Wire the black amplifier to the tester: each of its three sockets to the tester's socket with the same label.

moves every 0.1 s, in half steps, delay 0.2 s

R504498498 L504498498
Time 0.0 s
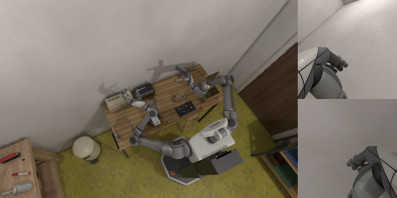C564 R562767436402488518518505598104t509490633i525612635m507613635r489613631e677797440 L473777400455494589580541543104t509510633i525388635m507387635r489387631e484862326

hold
R501494498 L503498499
R501490498e500496500 Le503500495
R502488497e502492501
R504486498e502490501 Le505498489
R504482498e500486500 L502500497
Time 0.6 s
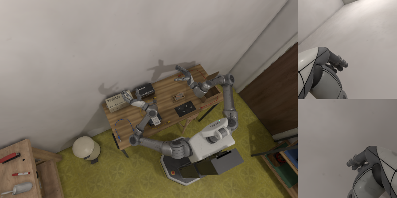C564 R562766436402488518518505598104t509490633i525612635m507613635r489613631e677796440 L473777400455494589580541543104t509510633i525388635m507387635r489387631e485861325

R503478499e500484500 Le506496487
R501476498e500482500 Le506496487
R501472498e500478500 Le508494484
R504470498e500474500 Le510492482
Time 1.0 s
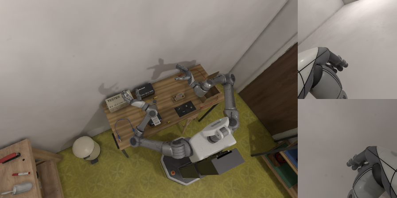C564 R562762436402488518518505598104t509490633i525612635m507613635r489613631e677793440 L473778400455494589580541543104t509510633i525388635m507387635r489387631e486861323

R504466498e502472501 Le511492481
R504464498e500468500 Le512490479
R502462497e500466500 L503500499e513488477
R502460497e500464500 Le514486476
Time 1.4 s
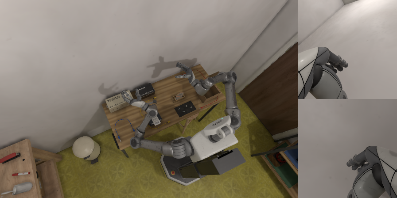C564 R562756436402488518518505598104t509490633i525612635m507613635r489613631e677787440 L473778400455494589580541543104t509510633i525388635m507387635r489387631e487859319

R503458499e500464500 Le515486474
R503456499e502462501 Le515484474
R504456498e500460500 Le515482474
R504454498e500460500 Le517482475
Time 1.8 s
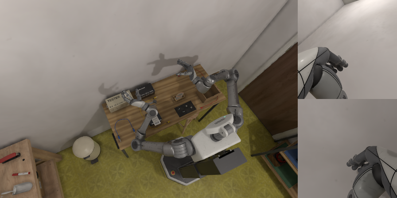C564 R562747436402488518518505598104t509490633i525612635m507613635r489613631e677778440 L473778400455494589580541543104t509510633i525388635m507387635r489387631e490856314

R504452498e500458500 Le517480475
R502452497e500458500 Le517478475
R502452497e500458500 Le517478475
R503452499e500458500 Le516476477
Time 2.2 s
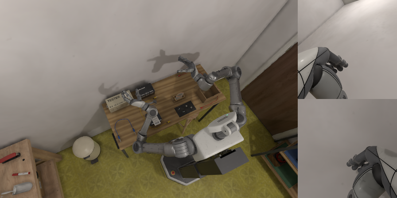C564 R562737436402488518518505598104t509490633i525612635m507613635r489613631e677769440 L474778400455494589580541543104t509510633i525388635m507387635r489387631e493852308

R503452499e500458500 Le516476477
R504452498e500458500 Le515476478
R504456498e500462500 Le515474478
R504458498e500462500 Le516474480
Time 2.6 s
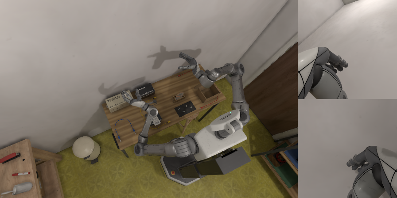C564 R562727436402488518518505598104t509490633i525612635m507613635r489613631e677759440 L474778400455494589580541543104t509510633i525388635m507387635r489387631e497847302

R502456497e500462500 Le516472480
R502456497e500460500 Le513470480
R503458499e500462500 Le512470482
R503460499e502464501 Le513470485
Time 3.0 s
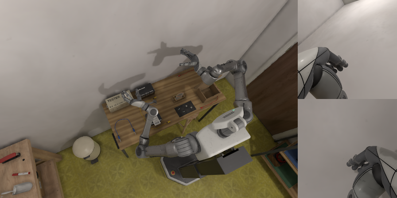C564 R562718435402488518518505598104t509490633i525612635m507613635r489613631e677750440 L474778400455494589580541543104t509510633i525388635m507387635r489387631e500841297

R504462498e500466500 Le513470485
R504464498e500466500 L503496499e512468486
R504466498e502468501 Le510466485
R502468497e502470501 L502496497e509470487
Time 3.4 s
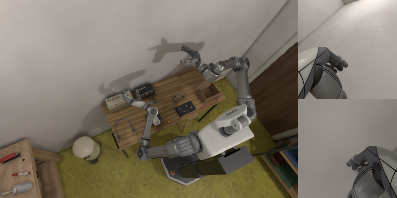C564 R562710436402488518518505598104t509490633i525612635m507613635r489613631e677741440 L474778400455494589580541543104t509510633i525388635m507387635r489387631e503835293

R502472497e500476500 Le508476491
R503474499e500480500 Le506480494
R503478499e500482500 L503496499e504482498
R504480498e500486500 Le503486499
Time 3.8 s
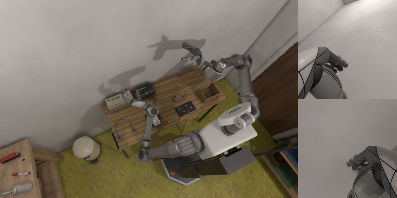C564 R562704435402488518518505598104t509490633i525612635m507613635r489613631e677734440 L473778400455494589580541543104t509510633i525388635m507387635r489387631e505828289

R504484498e500490500 Le503490499
R504486498e500492500
Re500496500
R502494497
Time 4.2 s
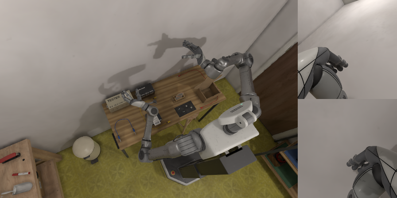C564 R562700436402488518518505598104t509490633i525612635m507613635r489613631e677731440 L474778400455494589580541543104t509510633i525388635m507387635r489387631e506825288

hold
hold
hold
B497505495
B491516483
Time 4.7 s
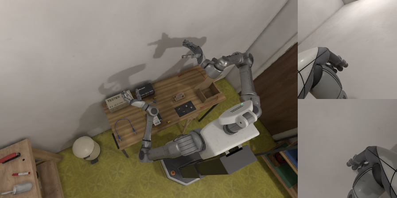C564 R562700436402488518518505598104t509490633i525612635m507613635r489613631e677730440 L474778400455494589580541543104t509510633i525388635m507387635r489387631e507825288

B484529468
B478541456
B474547450
B473549449
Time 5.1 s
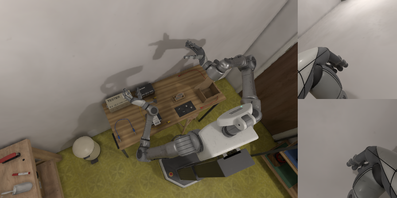C564 R567700433404488525524506597104t509490633i525612635m507613635r489613631e679729431 L476777403461494592583542538104t509510633i525388635m507387635r489387631e502825288

B476545453
B480537460
B487524473
B494510488
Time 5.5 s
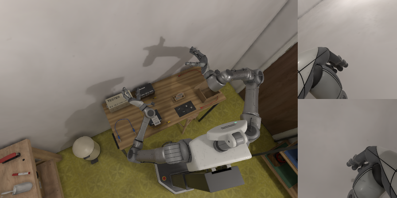C564 R569699420408488538538505592104t509490633i525612635m507613635r489613631e683730404 L475777404475493597588541525104t509510633i525388635m507387635r489387631e486825289

hold
hold
hold
hold
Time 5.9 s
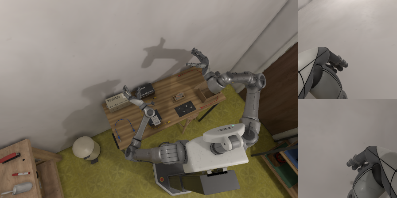C564 R572700420410488542541505591104t509490633i525612635m507613635r489613631e685730395 L477778407479494597588541522104t509510633i525388635m507387635r489387631e482825290

hold
hold
hold
hold
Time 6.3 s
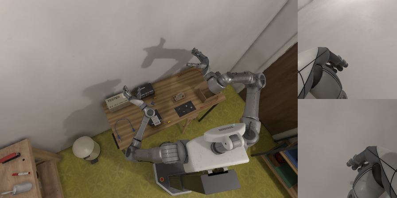C564 R571699419410488541541505591104t509490633i525612635m507613635r489613631e684729396 L477778406478494597588541522104t509510633i525388635m507387635r489387631e482825290

hold
hold
Li499500500m500507500r500502500
Li496500500m499528494r499521500
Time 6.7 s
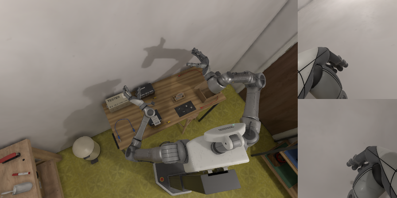C564 R572700420410488542541505591104t509490633i525612635m507613635r489613631e684730396 L477778407478494597588541522104t509510633i525388635m507387635r489387631e481825290

Li493500500m499554474r499555485
Li493500500m500555451r500563458
Lm501533457r501544444
Lm501511476r502515457
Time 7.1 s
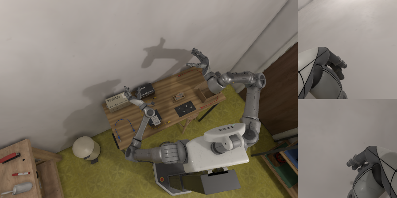C564 R571699420410488542541505591104t509490633i525612635m507613635r489613631e684730396 L477778407478494597588541522084t509510633i520388635m506432620r487428625e481825290

Lm501502492
Lm500501494r501500494
Lr500500498
hold
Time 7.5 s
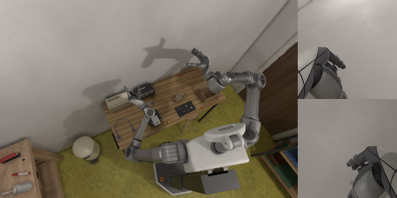C564 R571699420410488542541505591104t509490633i525612635m507613635r489613631e684730396 L477778407478494597588541522073t509510633i517388634m507453584r489456573e482825290

hold
L500508493497508501500t501497501i500506502
L497518486493516500500t501493501i500510502
L492532476487528501500t502490501i500512501
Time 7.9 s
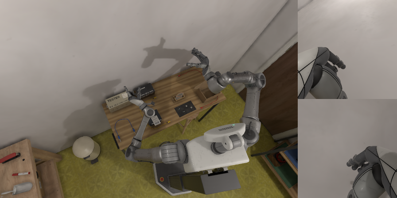C564 R571699420410488542541505591104t509490633i525612635m507613635r489613631e684730396 L477778407479494598589541522073t509510633i517388634m506453580r489456571e481825290

L490544469482538502500t502490500i500511500e468470404
L487554465477546502500t502491500i500509498e483474392
L489556463477548502500t502491498i500509495e493474396
L490558464477550502500t502490494i499510491e503480410
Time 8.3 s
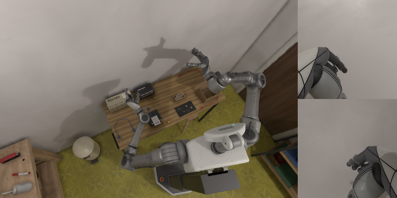C564 R571699419410488541541505591104t509490633i525612635m507613635r489613631e684730396 L476786402502505600590543497054t511498634i517403636m506453580r489456571e475820275

L489562466476552503500t503490491i500510489e518494430
L487564465475552505500t502490490i500509493e524506454
L487564465476550508500t502490493i501509497e512500472
L489562466480550508500t502491497i501510500e486484488
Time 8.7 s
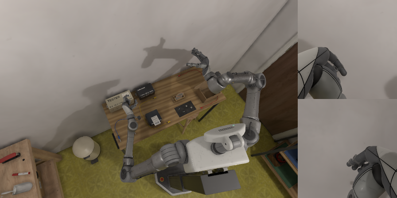C564 R571699420410488541541505591104t509490633i525612635m507613635r489613631e684730396 L474800395537522590581540457034t513485627i517417625m506453580r489456571e476816255

L488564468479550510500t501493499i500505500e467470502
L490560469481552511500i501505500e458464515
L491562470481552514500t500496500e453462526
L494562469480550515500t501495500e451462537
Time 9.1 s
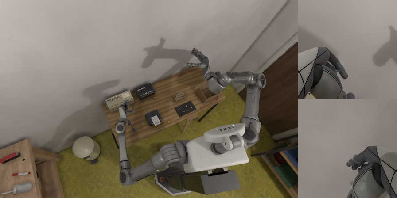C564 R571699420410488541541505591104t509490633i525612635m507613635r489613631e684730396 L473815387565538566556535425019t515475622i517426624m506453580r489456571e475814251

L494562469482550517500i500501500
L496562471483552518500t500497499i500505498
L496562471484552520500t500499500i499500500
L496562473485550522500i500499500
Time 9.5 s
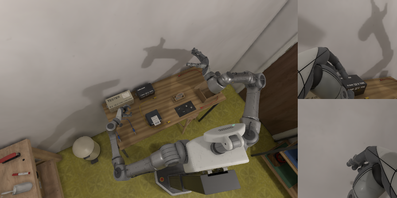C564 R571699420410488542541505591104t509490633i525612635m507613635r489613631e684730396 L472830379579552533521528406013t516470622i518429624m506453580r489456571e466807258

L497562472487550523500
L500562471489552524500
L500560471490552525500
L500562471492552526500
